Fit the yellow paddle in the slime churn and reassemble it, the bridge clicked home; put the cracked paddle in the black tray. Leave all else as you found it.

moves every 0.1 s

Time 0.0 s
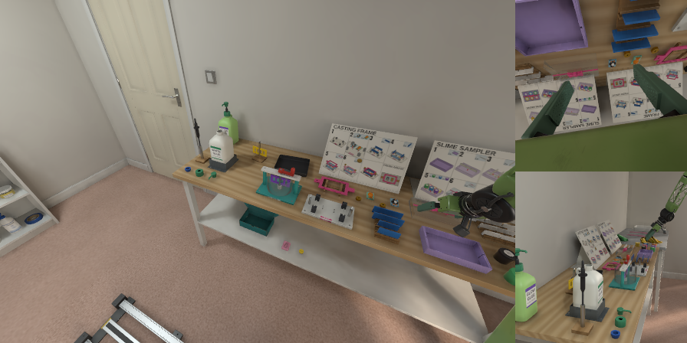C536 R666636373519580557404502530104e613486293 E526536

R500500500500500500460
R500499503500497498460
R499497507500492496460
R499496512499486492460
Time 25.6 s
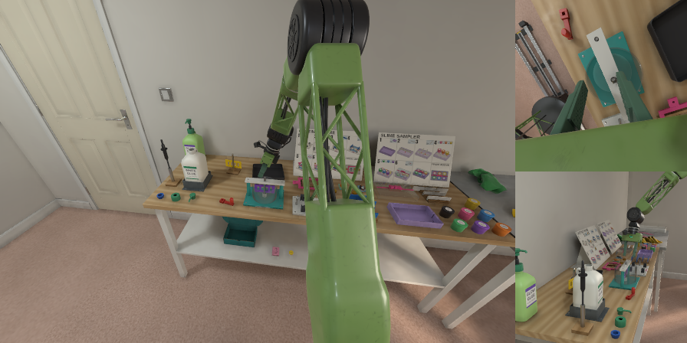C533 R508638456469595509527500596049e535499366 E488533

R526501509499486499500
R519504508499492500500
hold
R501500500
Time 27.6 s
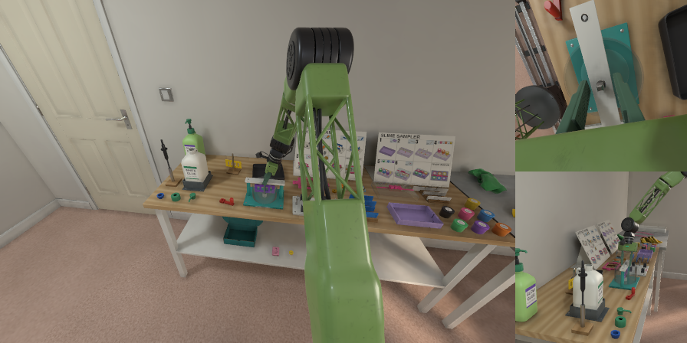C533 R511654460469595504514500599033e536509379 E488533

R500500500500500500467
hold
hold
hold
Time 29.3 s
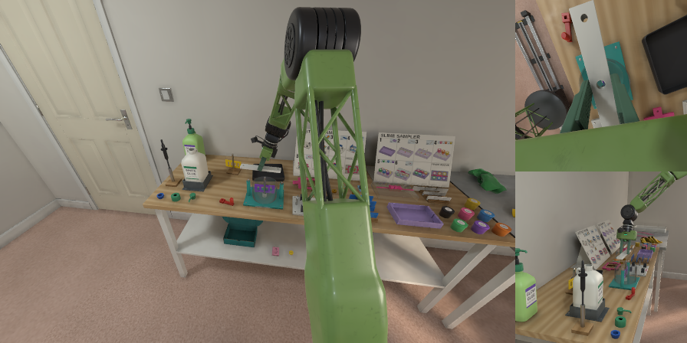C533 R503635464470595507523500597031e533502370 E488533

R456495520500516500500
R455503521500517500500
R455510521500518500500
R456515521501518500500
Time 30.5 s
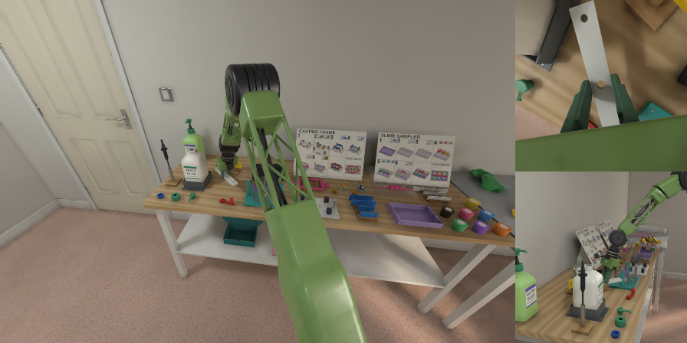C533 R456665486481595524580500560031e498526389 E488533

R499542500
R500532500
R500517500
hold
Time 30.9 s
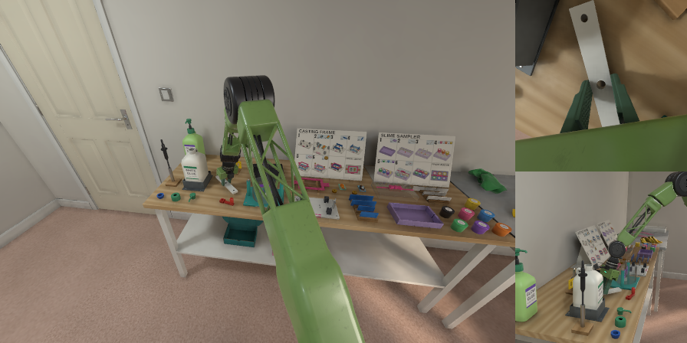C533 R456677486481595524580500561031e496534395 E488533

hold
hold
R501506500501501500500
R501511500
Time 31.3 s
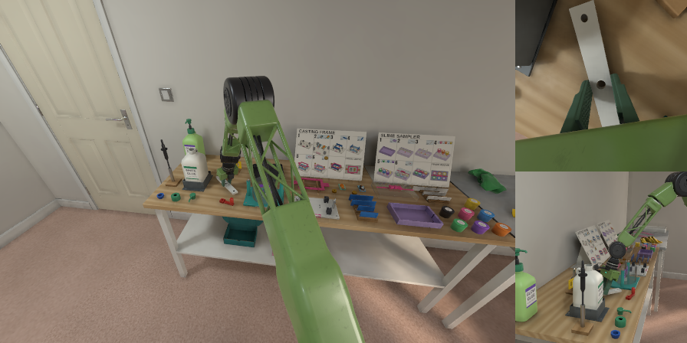C533 R456679486481595525580500560031e496534396 E488533

R500511499
R500507500500500500510
R500503500
hold
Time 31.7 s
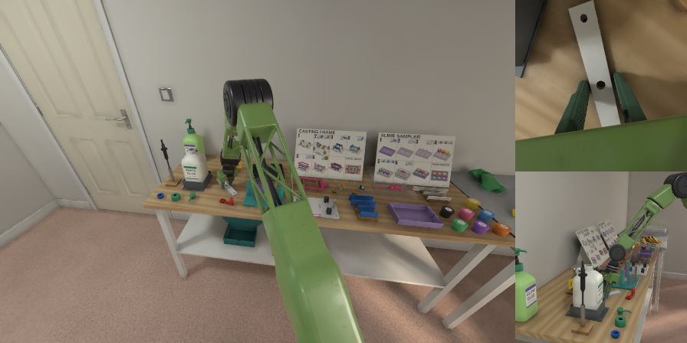C533 R456681486481595525580500560042e495536397 E488533

hold
hold
hold
R503488498
R507476496498501500494
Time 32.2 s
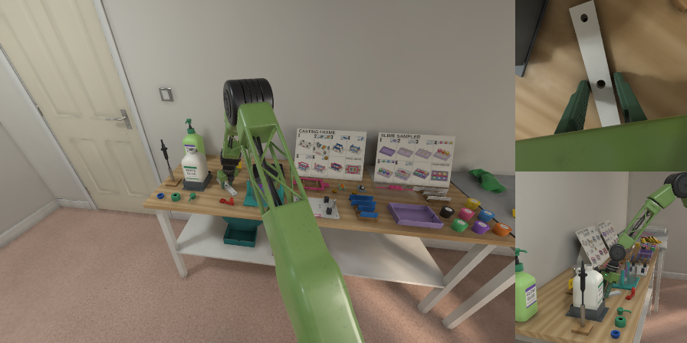C533 R456680486481595525580500560042e496535396 E488533

R518469493492504498500
R527472491486507496500
R530475490483510495500
R529478490481511495500
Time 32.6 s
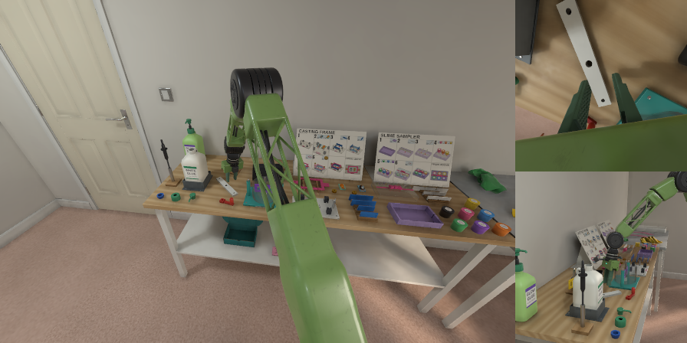C533 R466667482487599510586506551036e502529393 E488533

R528483490479511495500
R528483490479511494500
R527484490480511494500
R527484489480511495500
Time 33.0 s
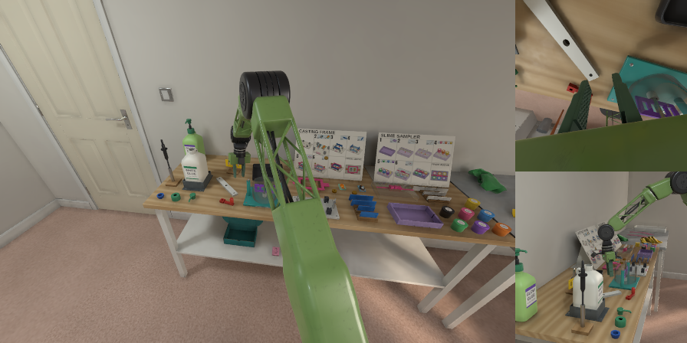C533 R478659478494598482594512533036e507532397 E488533

R529483489479511495500
R528483489479511495500
R527484489479511495500
R527483489479511494500
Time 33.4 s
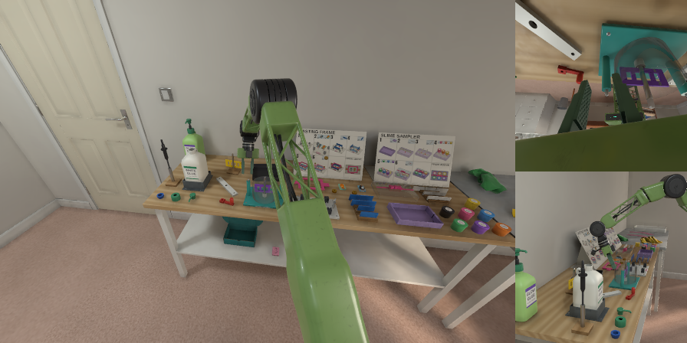C533 R490651473495589454598512513036e514537404 E488533

R528484490479511494500
R528484489479511495500
R531483488479511495500
R533485487480510495500
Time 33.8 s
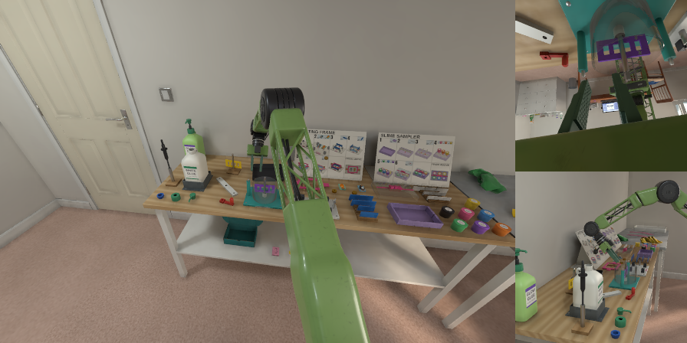C533 R502644468492572431600505494036e522545410 E488533

R530491487486507497500
R523498487492504498500
R513501491496502499500
R505501497
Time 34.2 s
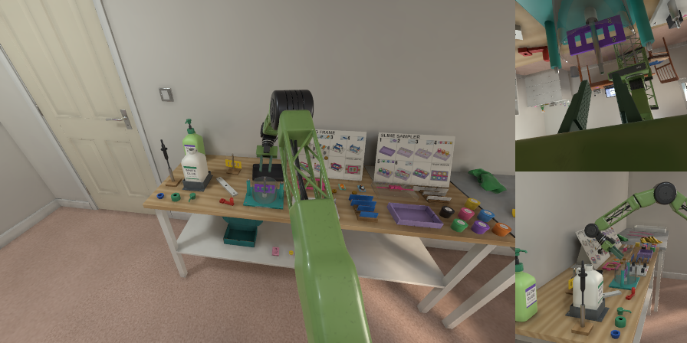C533 R512642463489562422599500486036e529546412 E488533

hold
hold
R500508495
R499517489
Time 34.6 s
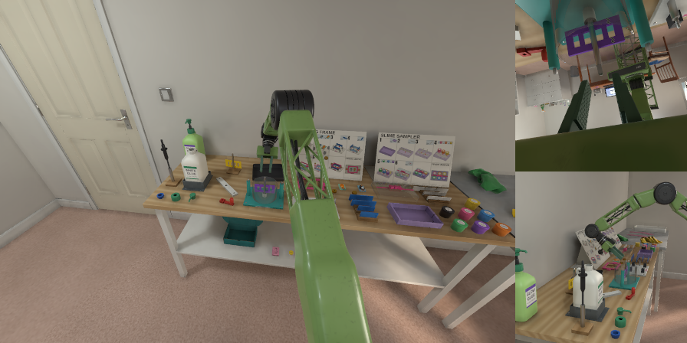C533 R513643462489561422599500486036e529546412 E488533

R499520487
R499519488
R499516490
R498513493
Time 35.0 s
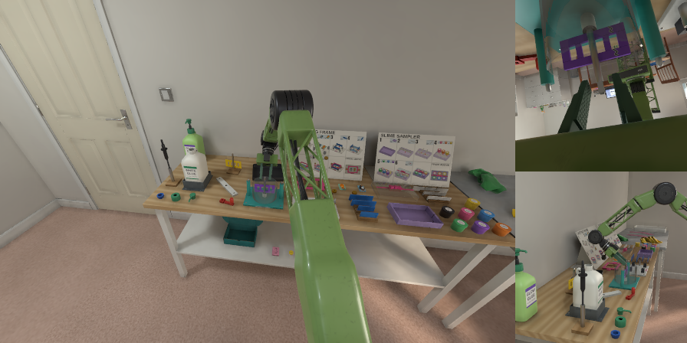C533 R512651456489561422599500486036e529546412 E488533

R499509494
R499506496
R500503498
hold
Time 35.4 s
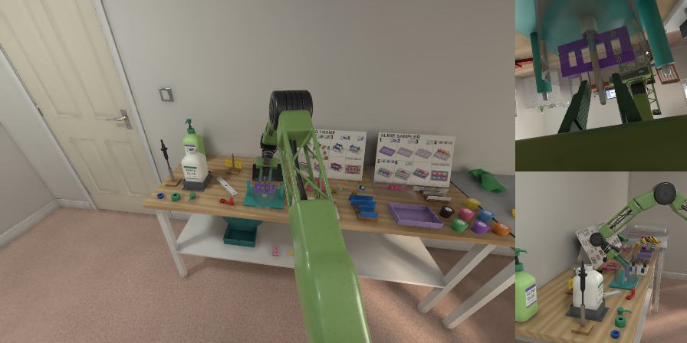C533 R512654455489561422599500486036e528546412 E488533

hold
R500500500500500500465
hold
hold
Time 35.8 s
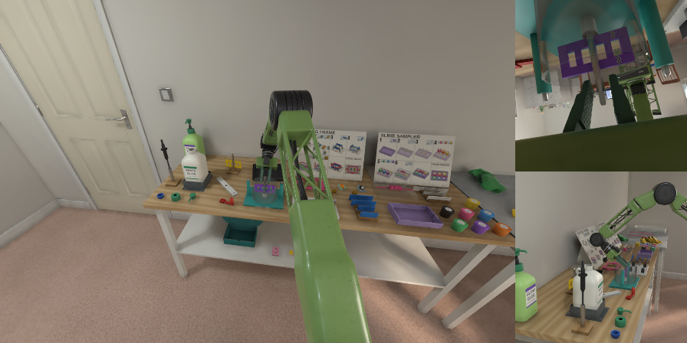C533 R512654455489561422599500486021e528546412 E488533

hold
hold
hold
hold
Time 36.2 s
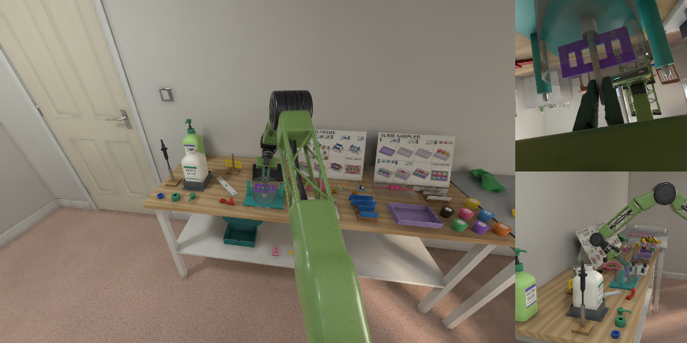C533 R512654455489561422599500486011e529546412 E488533

hold
hold
hold
R500495500
R500490500
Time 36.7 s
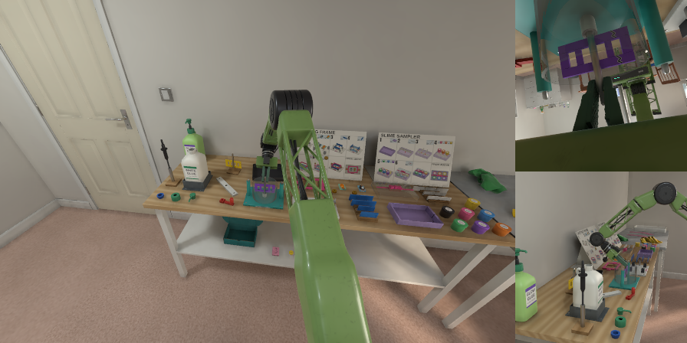C533 R512653455489561422599500486011e529546412 E488533

R500483500
R500477500
R500466500
R500457502502499500500
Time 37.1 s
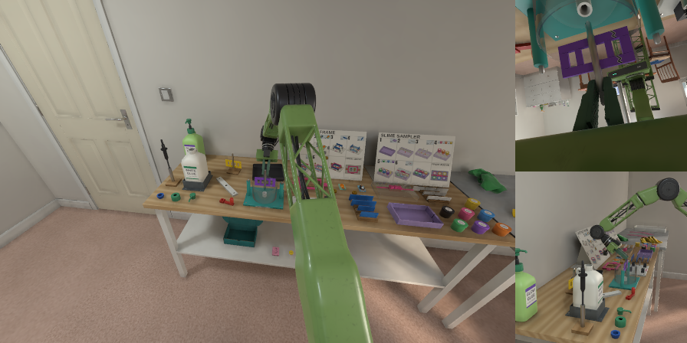C533 R512641455489562422599500486011e529540408 E488533

R502455509508497501500
R505460518515494503500
R507477528520493504500
R509496536522492504500
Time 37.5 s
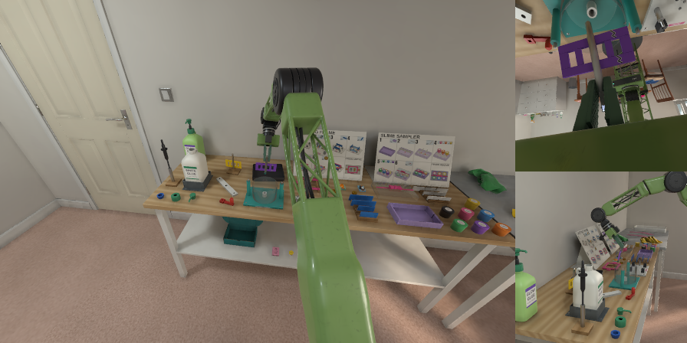C533 R514627464492578438600507496011e530529400 E488533

R509511538523491504500
R508519538524491505500
R507523536524492505500
R508525535525492504500
